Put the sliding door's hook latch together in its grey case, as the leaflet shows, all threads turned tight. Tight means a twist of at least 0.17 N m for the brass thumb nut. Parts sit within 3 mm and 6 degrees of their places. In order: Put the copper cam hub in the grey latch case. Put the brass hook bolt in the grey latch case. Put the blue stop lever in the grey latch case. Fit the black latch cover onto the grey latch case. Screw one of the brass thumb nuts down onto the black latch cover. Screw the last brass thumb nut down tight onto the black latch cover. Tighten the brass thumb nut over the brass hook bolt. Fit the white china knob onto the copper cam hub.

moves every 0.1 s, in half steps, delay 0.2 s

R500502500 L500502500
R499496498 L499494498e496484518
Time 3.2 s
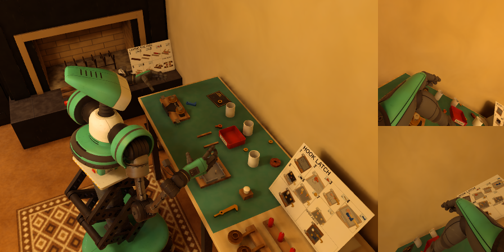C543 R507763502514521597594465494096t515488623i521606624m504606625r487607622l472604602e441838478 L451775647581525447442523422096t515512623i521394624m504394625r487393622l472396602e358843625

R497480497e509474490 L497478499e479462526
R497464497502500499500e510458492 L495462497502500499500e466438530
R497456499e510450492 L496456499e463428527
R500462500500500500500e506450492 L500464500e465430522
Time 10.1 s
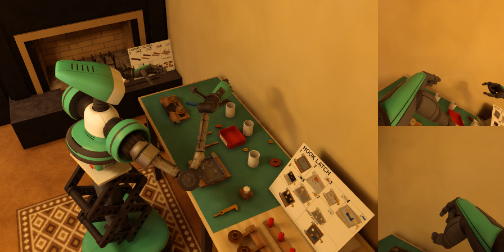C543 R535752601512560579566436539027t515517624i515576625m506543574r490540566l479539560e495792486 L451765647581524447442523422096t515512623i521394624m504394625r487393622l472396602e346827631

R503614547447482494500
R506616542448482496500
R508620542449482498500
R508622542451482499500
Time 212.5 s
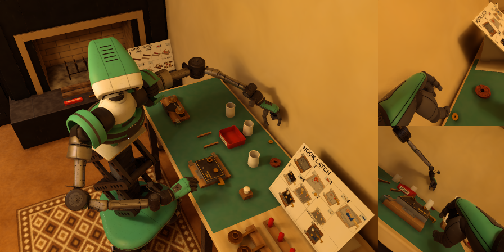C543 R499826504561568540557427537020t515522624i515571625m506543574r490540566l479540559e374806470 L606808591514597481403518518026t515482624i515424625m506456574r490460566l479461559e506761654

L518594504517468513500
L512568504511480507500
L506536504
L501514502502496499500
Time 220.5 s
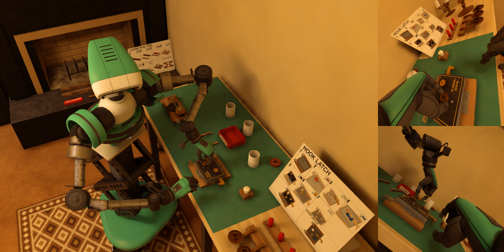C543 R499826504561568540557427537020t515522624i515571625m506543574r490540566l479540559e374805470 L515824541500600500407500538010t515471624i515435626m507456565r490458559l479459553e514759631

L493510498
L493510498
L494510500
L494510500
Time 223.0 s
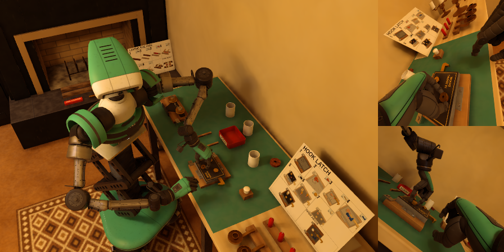C543 R499826504561568540557427537020t515522624i515571625m506543574r490540566l479540559e374805470 L512831540500600501415500553010t515471624i515436626m507456565r490458558l478459552e513762635

L500502500498588501500t500492498i502510497m500500499r499500499l501500499
L500502500498586501500t500492498i502511497r499500498
L500500500498582501500t500491498i502512497m500500498l500499498
L500500500498576501500t500490497i502513496r500499498
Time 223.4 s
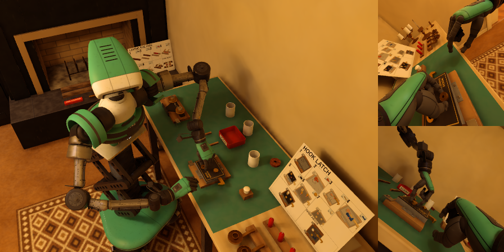C543 R499826504561568540557427537020t515522624i515571625m506543574r490540566l479540559e374805470 L513831540500600501461499592009t515470624i515435625m507456565r490458558l478459553e510761644

L500498500498550501500
L500496500500522500500m500499499
L498496501
L498494501
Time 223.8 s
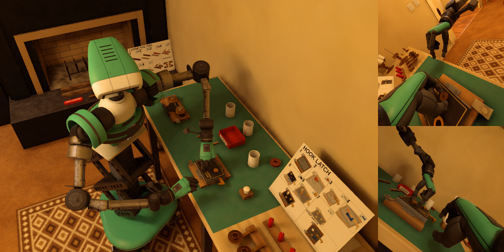C543 R499826504561568540557427537020t515522624i515571625m506543574r490540566l479540559e374805470 L513831540500600500503500600009t515470624i515436625m507456563r490457556l478458551e510760644

hold
hold
hold
L497500505503500501500t500495499i501507498
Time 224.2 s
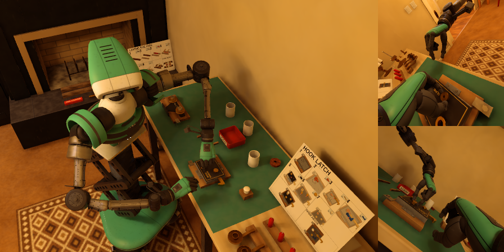C543 R499826504561568540557427537020t515522624i515571625m506543574r490540566l479540559e374805470 L513830540501600500504500600009t515469624i515436625m507455563r490457556l478458551e510760644

L496502508504500501500t500499500i500501500
L497502509508500499500t500501500i500499500
L497502509510502499500t500503500
L499502509511500501500t501504500i501501499
L499504509509500501500t500504500i501502499
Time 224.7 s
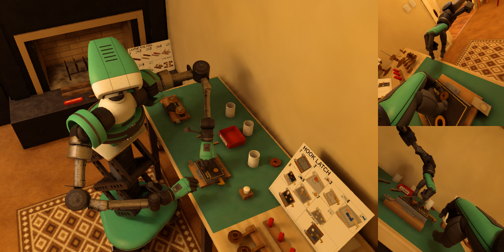C543 R499826504561568540557427537020t515522624i515571625m506543574r490540566l479540559e374805470 L513830541501600504504496600011t514469624i514431626m507455563r490457556l478458551e511760644

L499504509509500501500t500508500i501498499m500501504r500501502l500501501
L499502509508500499500t500513500i501492499m500501506r500500504l501502505
L499502509510500499500t500517501i501486499r500501504l500501503e501482496
L498502507510500499500i502486499m499500506r500502506l501501506
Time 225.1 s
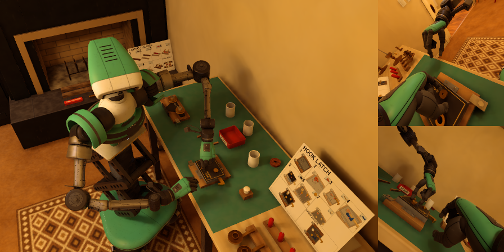C543 R499826504561568540557427537020t515522624i515571625m506543574r490540566l479540559e374805470 L513830542500600509504491600018t515474624i514426626m507455563r490457556l478458551e511759643

L499500504508500499500t500508500i501491499m499500505r500502505
L497500505508500499500i500499500m500501505r500501504l501501504
L490502514i499504501r500500502
L482502521r500500502
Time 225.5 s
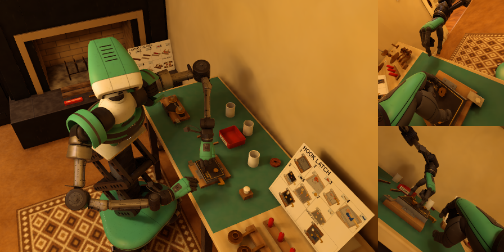C543 R499826504561568540557427537020t515522624i515571625m506543574r490540566l479540559e374805470 L513830544501599515503485599042t514491625i516411624m506456572r490460564l479460558e511757641

L482502527
L487502530i500505500
L499504530i500508500
L510504528i500511500
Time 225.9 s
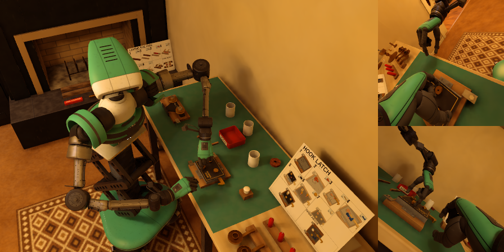C543 R499826504561568540557427537020t515522624i515571625m506543574r490540566l479540559e374805470 L510830547501599517503483599044t515492624i515408625m507457574r490460566l479461559e510757644

L524504521i498512500
L534502514i498511500
L539502502502498499500i496509500
L533504487
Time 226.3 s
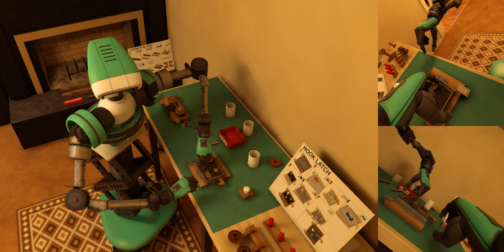C543 R499826504562568540557427537020t515522624i515571625m506543574r490540566l479540559e374805470 L510830552501599517505483598040t515492624i519416625m507457574r490460566l479461559e508758649

L518504477i498497500
L506502473i499494500
L496502474i500492500e508488478
L485502475i501490500e506484479
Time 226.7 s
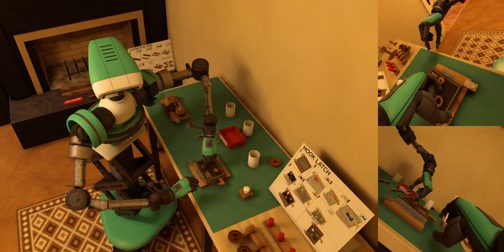C543 R499826504561568540557427537020t515522624i515571625m506543574r490540566l479540559e375805470 L516830550501598518504482598037t515491624i514422625m507457574r490460566l479461559e510758645

L475504483i501491500
L468502492i502494500
L468504506i503498501
L475502515i502502501
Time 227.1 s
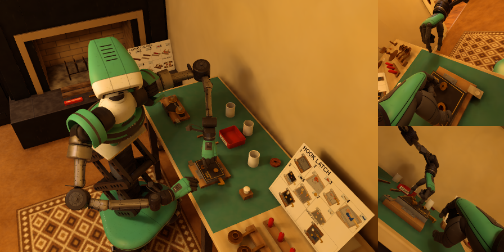C543 R499826504561568540557427537020t515522624i515571625m506543574r490540566l479540559e374805470 L515829546501598518503482598042t515491624i513412625m507457574r490460566l479461559e511756642

L487502523i501504501
L494502527i500506500
L507502527i500508500
L519504525i499510500
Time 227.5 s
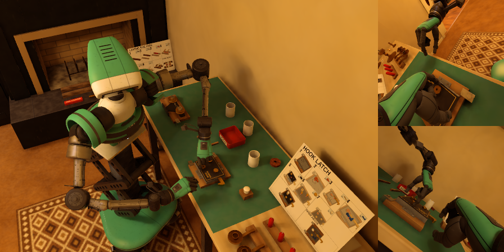C543 R499826504561568540557427537020t515522624i515571625m506543574r490540566l479540559e374805470 L509830549501598517504483598045t515492624i517407625m507457574r490460566l479461559e510757646

L530502515i498509500
L537502504i497509500
L537502490
L527504480i497499500
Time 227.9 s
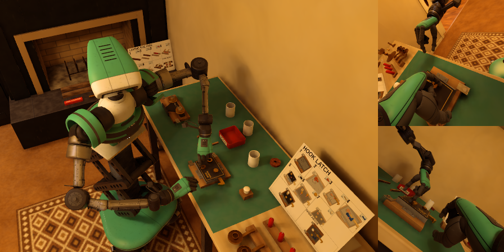C543 R499826504562568540557427537020t515522624i515571625m506543574r490540566l479540559e374805470 L511830553501598518505482598039t515492624i519418625m507457574r490460566l479461559e508758649

L512504473i497496500
L501504472i497493500
L487502475i498492500
L478502480i499491500e505488484
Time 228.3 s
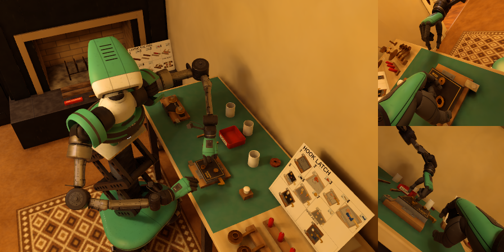C543 R499826504561568540557427537020t515522624i515571625m506543574r490540566l479540559e375805470 L516830549500598518504482598036t515491624i514423625m507457574r490460566l479461559e510758644

L471502489i500491500e501484491
L466502501i502496500
L470498512
L478504522i502503500
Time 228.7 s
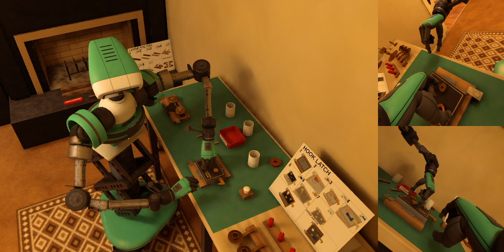C543 R499827504561568540557427537020t515522624i515571625m506543574r490540566l479540559e374806470 L514830546501598518503482598042t515491624i512412625m507457574r490460566l479461559e511757642

L492504528i502505501
L505504528i501508501
L517502526i500510501
L528502520i498512501
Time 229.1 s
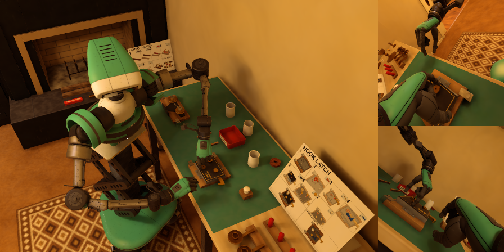C543 R499826504561568540557427537020t515522624i515571625m506543574r490540566l479540559e374805470 L509830549501598517504483598045t515492624i515407625m507457574r490460566l479461559e510757645

L535502509i498511500
L539504497i496511500
L535504484i496504499
L521504474i496499499
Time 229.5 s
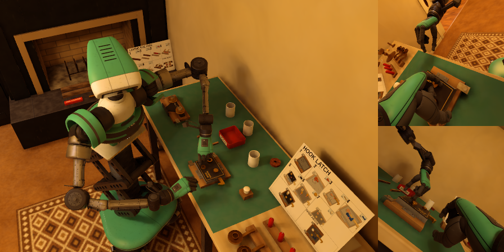C543 R498826504562568540557427537020t515522624i515571625m506543574r490540566l479540559e374805470 L512830553501598518505482598038t515492624i518420626m507457574r490460566l479461559e509758648

L505500471i497496499
L490500472i497494500
L480502479i499493500
L472502486i500492501
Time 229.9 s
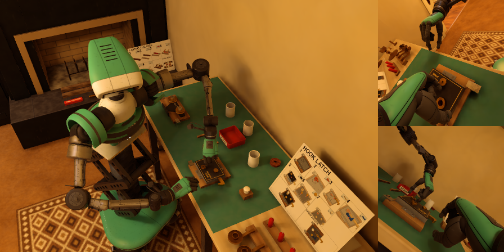C543 R499826504561568540557427537020t515522624i515571625m506543574r490540566l479540559e375805470 L516830548501598518504482598037t515491624i514423625m507457574r490460566l479461559e511757643

L468502498i501494500e499490503
L468502506e496488508
L478504510i503502500
Li503505501
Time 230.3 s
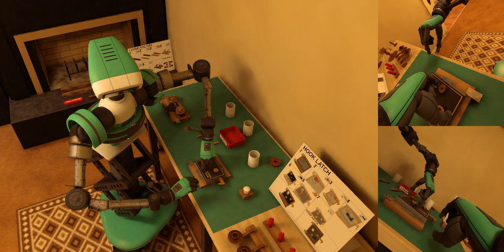C543 R499826504561568540557427537020t515522624i515571625m506543574r490540566l479540559e374805470 L513829546501598517503483598042t515491624i512411625m507457574r490460566l479461559e511757642

Li502506501
Li501507501
Li501508501
L499504509i500509500
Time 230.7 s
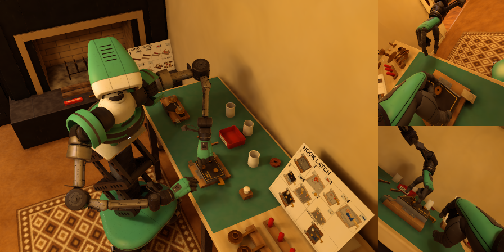C543 R499826504561568540557427537020t515522624i515571625m506543574r490540566l479540559e374805470 L510830547501598517504483598044t515492624i515409625m507457574r490460566l479461559e511756642

L497504522i500509500
L500504532i500510500
L509504533
L522504527i498511500
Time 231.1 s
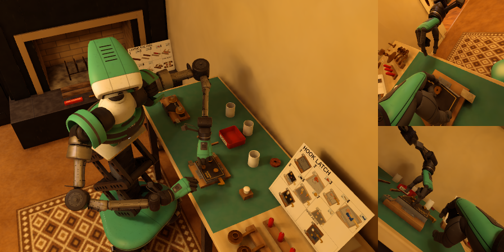C543 R499826504561568540557427537020t515522624i515571625m506543574r490540566l479540559e374805470 L509830548501598517504483598043t515492624i517410625m507457574r490460566l479461559e510757645

L530504515i498506500
L532502502i497501500
L528502490i499497500
L519502481i499495500
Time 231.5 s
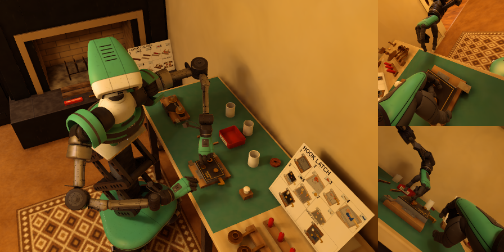C543 R499826504561568540557427537020t515522624i515571625m506543574r490540566l479540559e375805470 L513830553501598517504483598037t515492624i516421625m507457574r490460566l479461559e508758648

L509502476i500495500
L497502473i500494500
L487502473i501493500
L477502480i501492500
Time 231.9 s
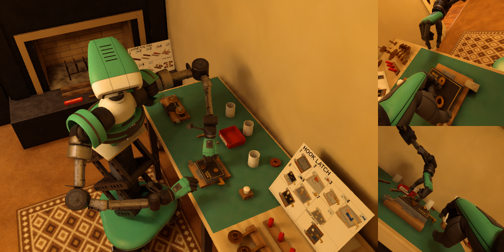C543 R499826504561568540557427537020t515522624i515571625m506543574r490540566l479540559e375805470 L516830550501598518504482598038t515491624i514420626m507457574r490460566l479461559e510758645

L469502489
L467502503i503497500e497490509
L471502514i503502500e494492519
L483502525i502504500e490494527
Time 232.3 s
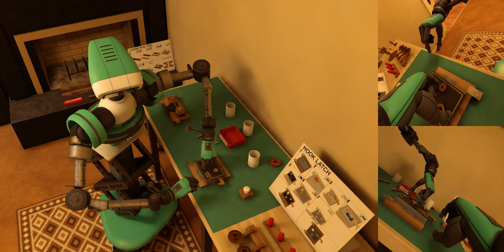C543 R499826504561568540557427537020t515522624i515571625m506543574r490540566l479540559e374805470 L513830546501598518503482598043t515491624i514409625m507457574r490460566l479461559e511757642

L493502530i501507500
L506502530i500510500
L519504525i499512501
L530504515i497511500
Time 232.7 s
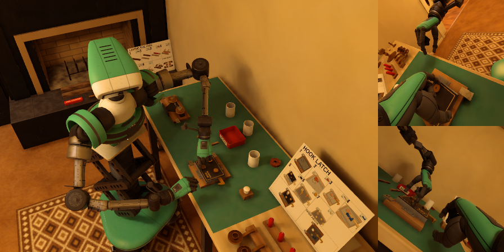C543 R499826504561568540557427537020t515522624i515571625m506543574r490540566l479540559e374805470 L509830550501598517504483598045t515492624i518406625m507457574r490460566l479461559e509757647

L537504504i496508500
L533502491i496502500
L523502480i497499500
L510502473i499497500
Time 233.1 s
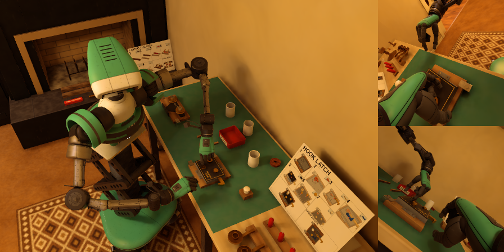C543 R499826504561568540557427537020t515522624i515571625m506543574r490540566l479540559e374805470 L514830553501598517504483598038t515492624i516420625m507457574r490460566l479461559e509758648

L499502473i500495500
L488502477i501495500
L477502480i501493500
L469502489i501493500
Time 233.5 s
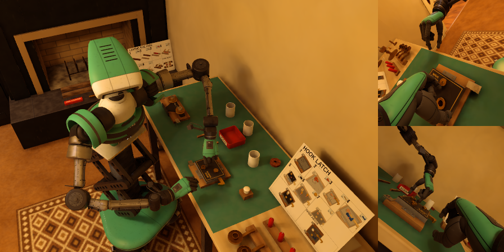C543 R499826504561568540557427537020t515522624i515571625m506543574r490540566l479540559e375805470 L516830548501598518504482598038t515491624i514420625m507457574r490460566l479461559e511757643

L465502501i502497501e497490505
L471502514i503501501e493488517
L479502524i503504501
L493502530i502507501
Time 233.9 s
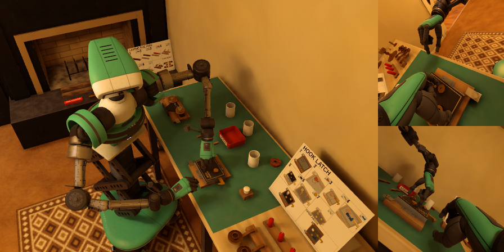C543 R499827504561568540557427537020t515522624i515571625m506543574r490540566l479540559e374806470 L511830546501598517504483598044t515492624i514408625m507457574r490460566l479461559e511756643

L505506532i501510501
L518504528i499512501
L530504520i499513500
L536504507i497511500
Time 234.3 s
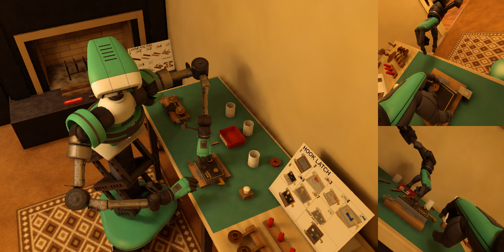C543 R499826504561568540557427537020t515522624i515571625m506543574r490540566l479540559e374805470 L509830550501599517504483598045t515492624i519406625m507457574r490460566l479461559e509757646

L540504493i495508499
L523504482i497501499
L510502473i497497500
L497500472i499494500
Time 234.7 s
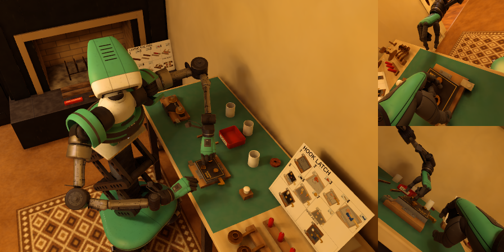C543 R499826504561568540557427537020t515522624i515571625m506543574r490540566l479540559e375805470 L516830552500598518504482598037t515492624i517421625m507457574r490460566l479461559e509757646

L487502475i499492500
L477502482i500492500
L470502491i501492500
L467502503i503496500
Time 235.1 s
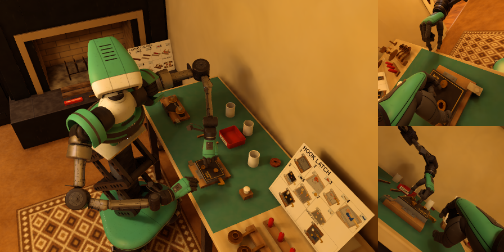C543 R499826504561568540557427537020t515522624i515571625m506543574r490540566l479540559e375805470 L516830547501598518503482598039t515491624i513417625m507457574r490460566l479461559e511757642

L469502515
L479502524i502504501
L493504530i501507501e488494534
L508504529i500509501
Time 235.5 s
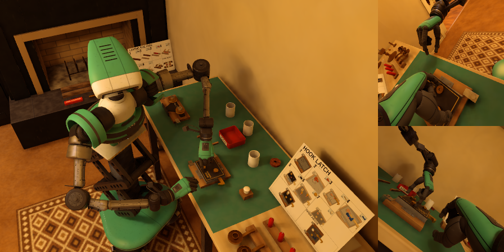C543 R499826504561568540557427537020t515522624i515571625m506543574r490540566l479540559e374805470 L510830547501598517504482598044t515492624i515407625m507457574r490460566l479461559e510757644

L520504527i499512501
L529504518i499513501
L538504506i496511500
L537504492
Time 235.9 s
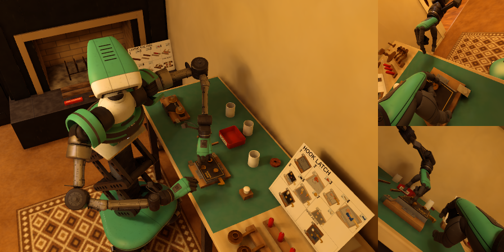C543 R499826504562568540557427537020t515522624i515571625m506543574r490540566l479540559e374805470 L510830552500598517505483598042t515492624i520411626m507457574r490460566l479461559e508757648

L525504481500498500500
L510502473i499497500
L497500473i499495500
L486502477i500493500
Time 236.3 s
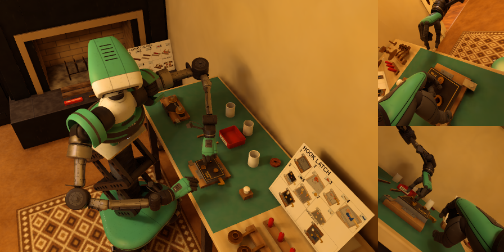C543 R499826504561568540557427537020t515522624i515571625m506543574r490540566l479540559e375805470 L517830551500598517504483598038t515492624i515421626m507457574r490460566l479461559e510757645

L477502480i500491500
L469502489i501490500e501486491
L462502500i503491500
L469502508
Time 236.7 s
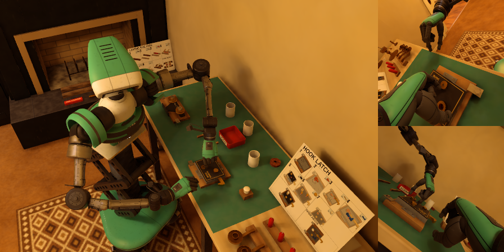C543 R499826504561568540557427537020t515522624i515571625m506543574r490540566l479540559e375805470 L515830546501599517503483598040t515491624i512415625m507457574r490460566l479461559e511756642

Li503503500
L496504506i501505500
Li500506500
Li500507500
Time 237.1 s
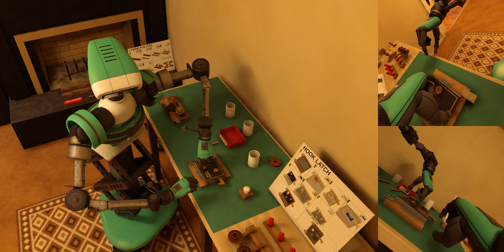C543 R499826504561568540557427537020t515522624i515571625m506543574r490540566l479540559e374805470 L510830547501599517504483598044t515492624i516408625m507457574r490460566l479461559e510756643

L500502500t500498500i499504500
L496498501t500492500i499503501
L496492499t500489500i499502501
L496486499t501500500i500506501
